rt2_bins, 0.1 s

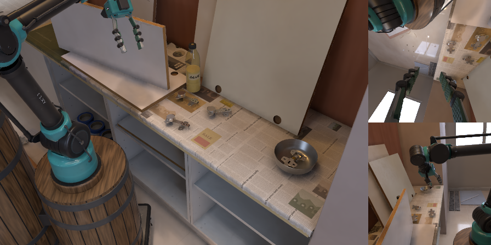R 455 154 332, 28 -56 -78, 78 61 -16, 56. Camera 658 -959 948, -2 75 -66, 100 0 -4

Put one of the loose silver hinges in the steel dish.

0 133 133 116 136 143 111 132
